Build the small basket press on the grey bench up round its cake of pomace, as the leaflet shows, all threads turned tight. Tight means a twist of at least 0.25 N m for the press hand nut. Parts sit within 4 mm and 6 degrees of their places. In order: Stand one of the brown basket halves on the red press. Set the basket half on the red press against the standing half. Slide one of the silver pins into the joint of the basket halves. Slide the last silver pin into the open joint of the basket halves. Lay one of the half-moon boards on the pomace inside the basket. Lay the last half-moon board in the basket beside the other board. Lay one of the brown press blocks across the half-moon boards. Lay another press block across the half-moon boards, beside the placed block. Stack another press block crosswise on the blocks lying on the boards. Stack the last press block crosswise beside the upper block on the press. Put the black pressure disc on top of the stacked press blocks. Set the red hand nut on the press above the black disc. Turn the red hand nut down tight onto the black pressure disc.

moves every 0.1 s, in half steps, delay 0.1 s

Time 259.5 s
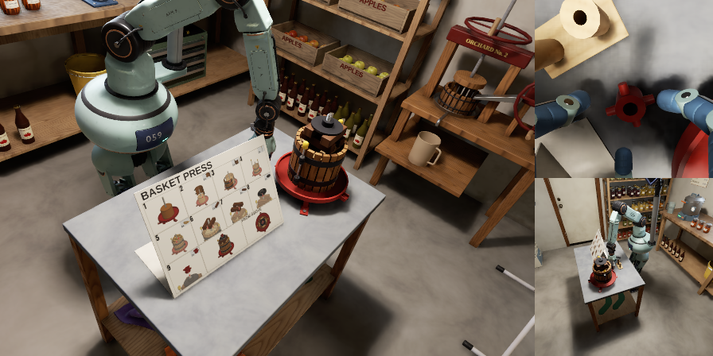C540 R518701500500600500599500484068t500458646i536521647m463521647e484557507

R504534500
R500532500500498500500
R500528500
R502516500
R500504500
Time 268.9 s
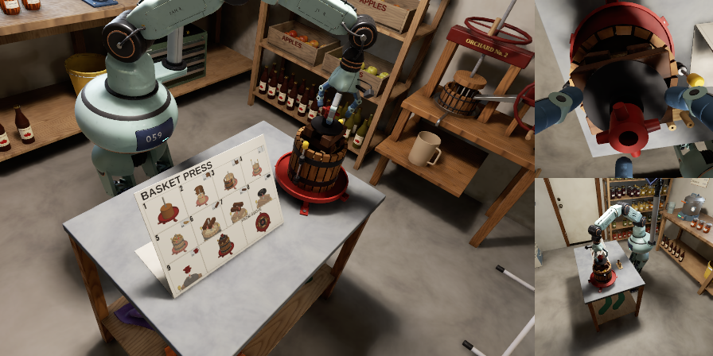C540 R568635501497600500401497485087t500450647i543525646m453527646e486557514

hold
hold
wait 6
R498500500502500498500
R496502500502500494500
R494502500500500492500
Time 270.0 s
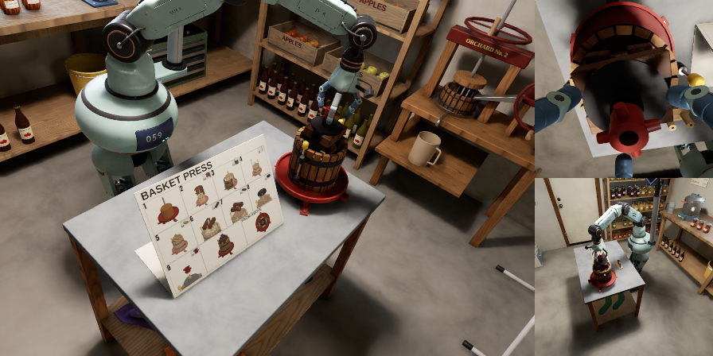C540 R568635501498600501401498485085t500449647i544525647m456525647e485556514

R492502502500500490500
R492504502502500486500
R490504500502500486500
R488504500502500486500
R490504500502502484500
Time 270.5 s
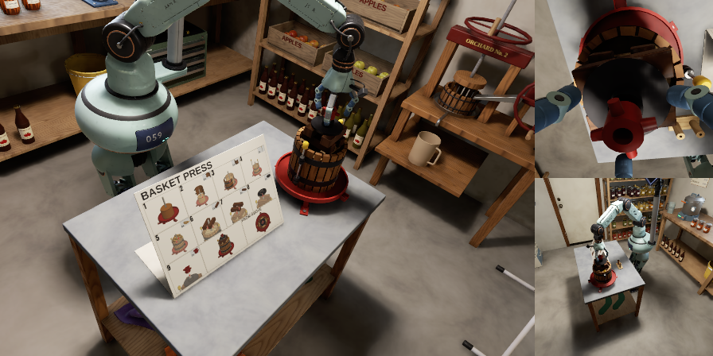C540 R566636502508600502401509485085t500449647i544525647m456525647e479548514

R490504500502502484500
R490504500502500488500
R490504500502500490500
R494504500500500490500
R496502500500500494500
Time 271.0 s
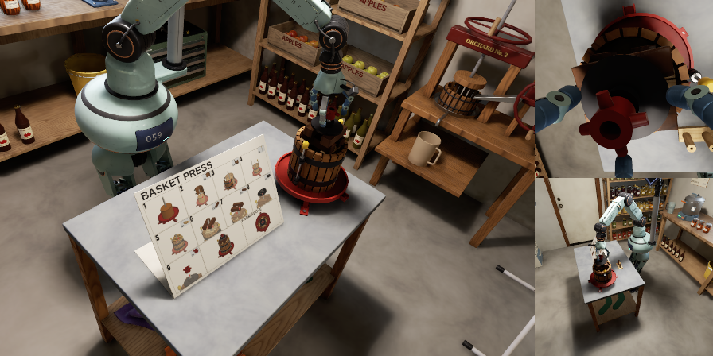C540 R564637502521598503403521486085t500449647i544525647m456525647e472541514

R496500500
R492500498500500498500
R488500498
R486500498
R490500498
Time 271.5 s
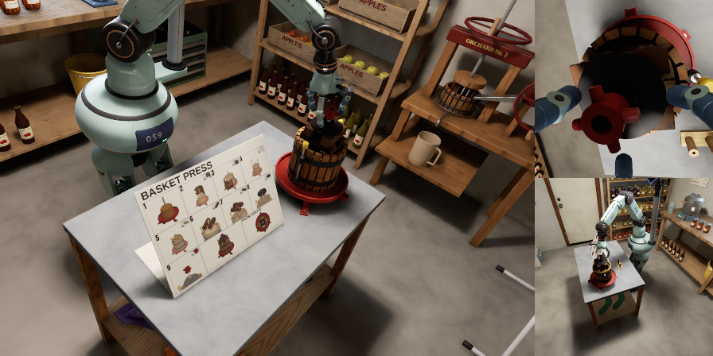C540 R562637502525597503404525486085t500449647i544525647m456525647e470539514

hold
hold
hold
R498500490
R493500478502500500500
R485502468
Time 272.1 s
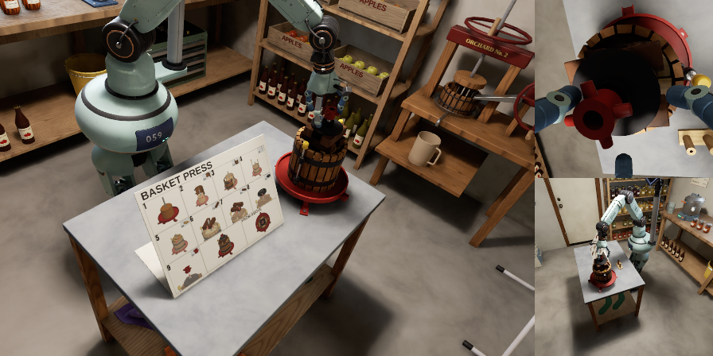C540 R560637501525597503404525486085t500449647i544525647m456525647e469538514

R475502467
R465502477
R458502491
R458500509t500503500
R465500525t500505500
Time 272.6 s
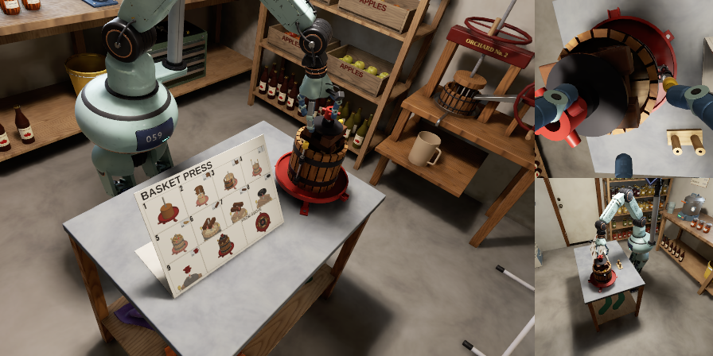C540 R553638494525597503404525486088t500446647i544525647m456525647e464535511

R477500541
R493502550
R513502544t500499500
R529502533
R538502517t500497500
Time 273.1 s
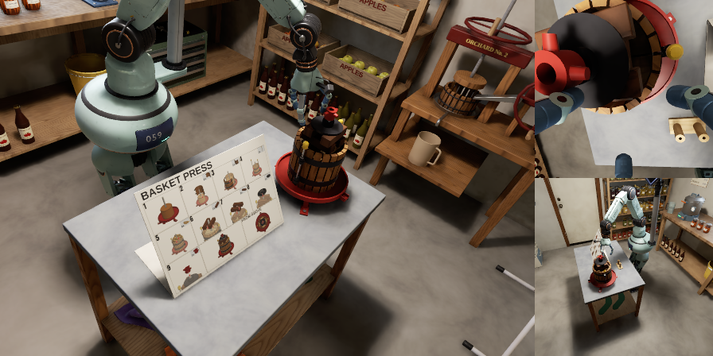C540 R549638503525597503404525487083t500452646i544525647m456525647e461533515

R544500503t500496500
R542500485t500495500
R531502467t500494500
R515502458
R499502456
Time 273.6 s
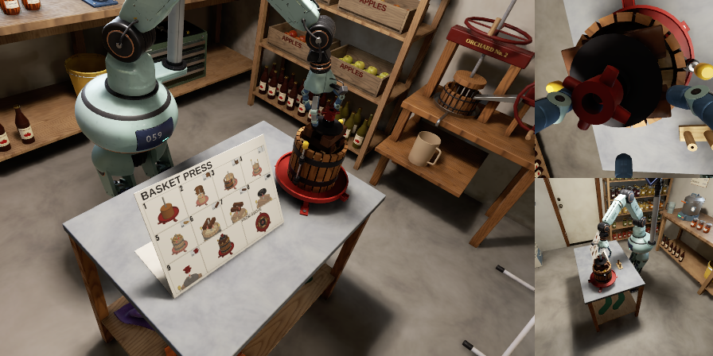C540 R559638503525597503404525486086t500449646i544525647m456525647e468538514

R481500460
R467500471t500501501
R460500487
R458502505t500504501
R463502523t500506500
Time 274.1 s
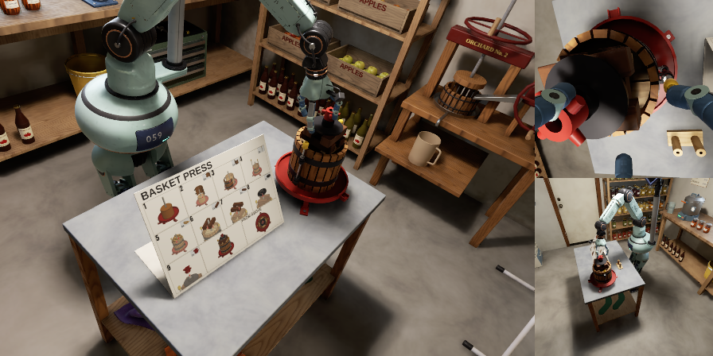C540 R554638494525597503404525486089t500444647i544525647m456525647e465536511

R473502539t500507500
R489502550
R509502550
R527502535t500499500
R537502521t500497500
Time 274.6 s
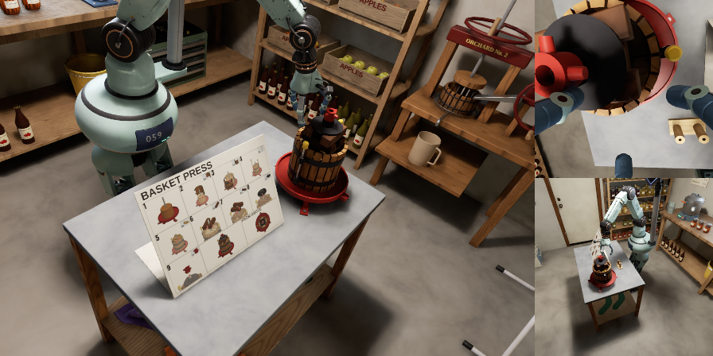C540 R549639503525597503404525487083t500452647i544525647m456525647e461533515

R542502505t500496499
R544502489t500494500
R533502471t500494500
R519502457t500495500
R501500456
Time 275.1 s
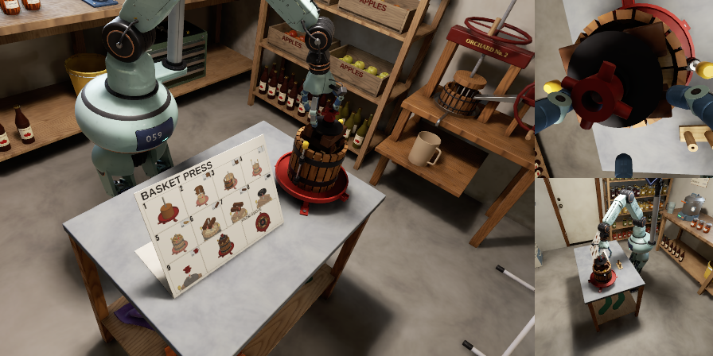C540 R559639503525597503404525486085t500449647i544525647m456525647e468538514

R485500460
R471500471
R460502483t500502500
R458502501t500504500
R460500519t500506500
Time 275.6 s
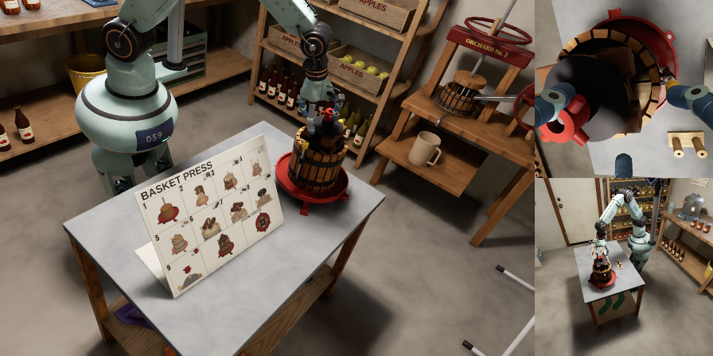C540 R554639494525597503404525486089t500444646i544525647m456525647e465536511

R471502535t500506500
R485502548t500505500
R507502550
R521502539t500499500
R529500525
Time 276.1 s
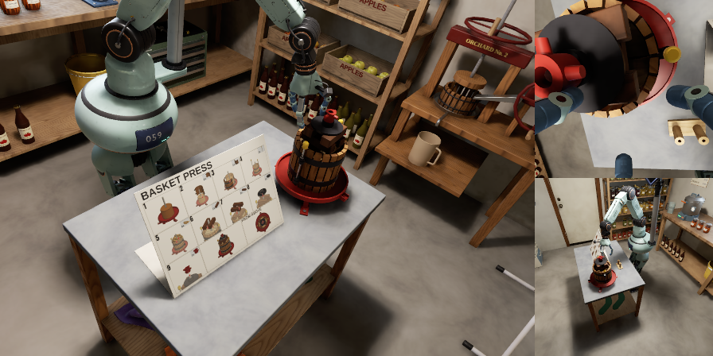C540 R549640503525597503404525487083t500452646i544525647m456525647e462533514

R532500513t500496500
R530500503
R526500495t500492501
R526502491t500489501
R524502487t500485502
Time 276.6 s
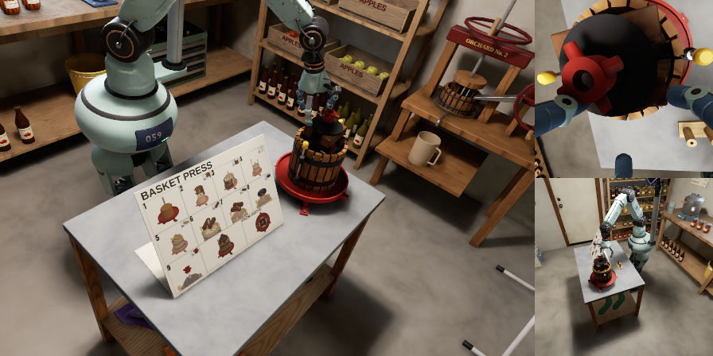C540 R555640506525597504404525486079t500459645i544525647m456525647e466536515

Rt500481502
Rt500477502
R516504488t500475501
Rt500472501
Rt500470500
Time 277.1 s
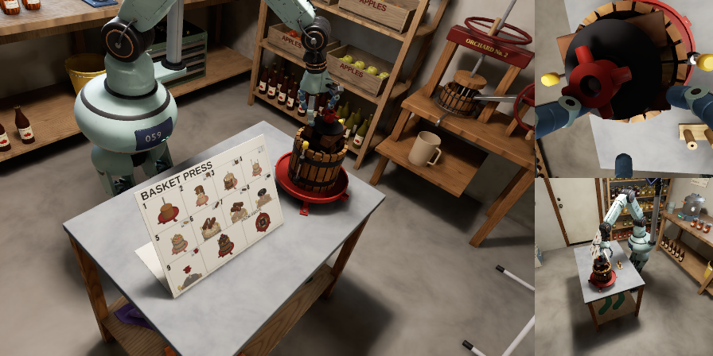C540 R556639506525597504405525484077t500461646i544525647m456525647e467537515

R514504490t500468499
R510504494t500467498
R506502498t500466498
R502502500t500466497
R498500502t500468497
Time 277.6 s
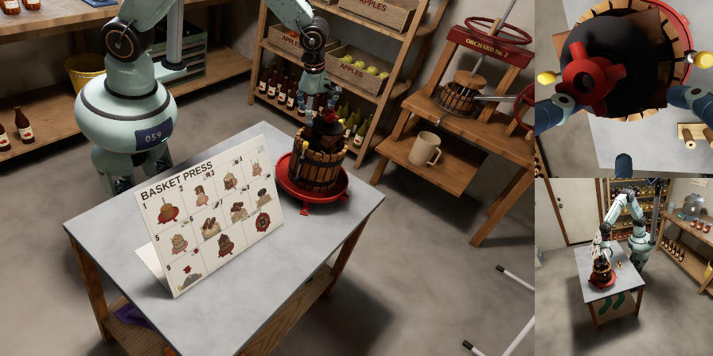C540 R555640506525597504404525485082t500454646i544525647m456525647e466536515

R494500502t500471496
R494498502
R496496506t500481497
R498486510t500486498
R500472506t500493499
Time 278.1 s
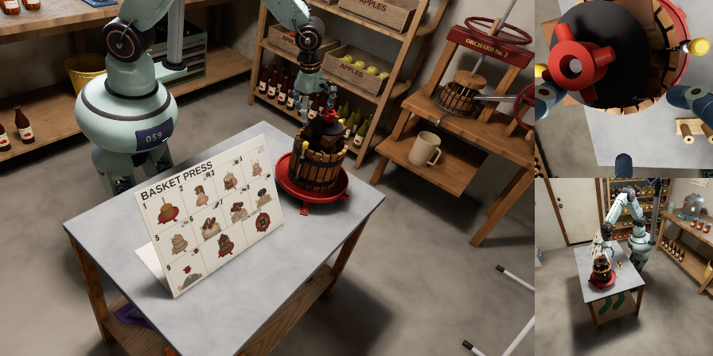C540 R552640507524597504404524486095t500434645i544525647m456525647e464534516

R494456504500502498500t500513502
R484438504498502492500t500521503
R468426505496502484500t500519502
R452420507493502476500t500512501
R446426509491502472500t500505500
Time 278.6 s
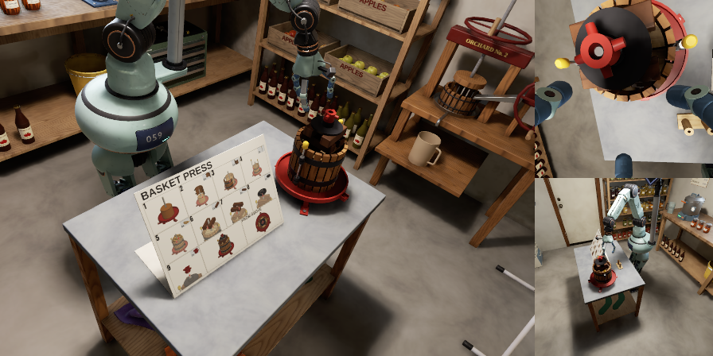C540 R549627509531595501406531487089t500444647i544525647m456525647e453527518

R454444507491502476500
R472464505496502484500
R490484502
hold
hold
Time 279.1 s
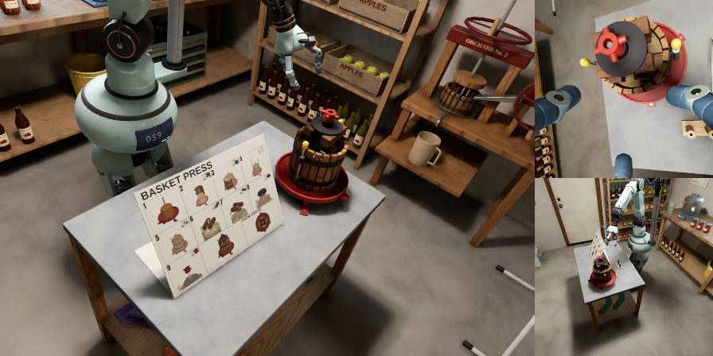C540 R539613511548588496413547486086t500449647i544525647m456525647e432519522

hold
hold
hold
R500500500
hold
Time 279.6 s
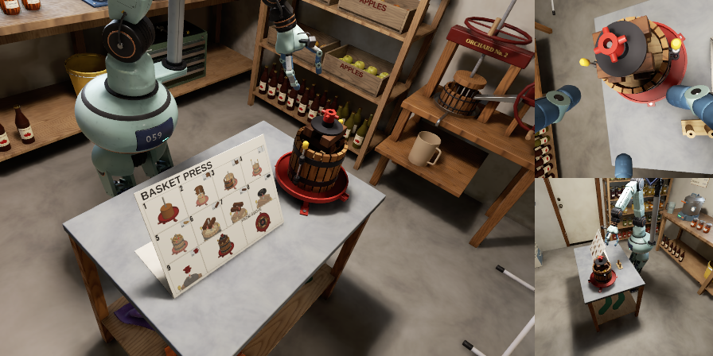C540 R539613511547588496413546486086t500449647i544525647m456525647e433519522

hold
hold
hold
hold
hold
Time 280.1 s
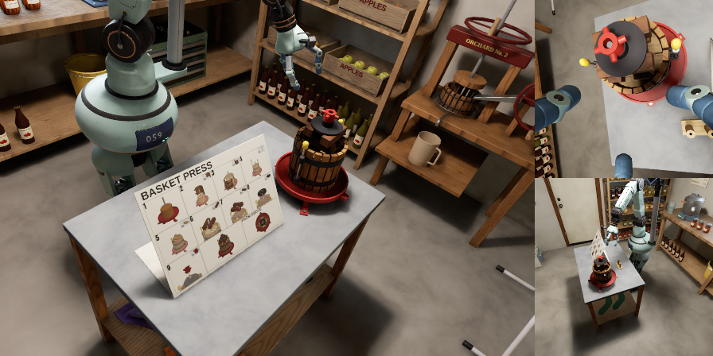C540 R539613511547588496413546486086t500449647i544525647m456525647e433519522

done
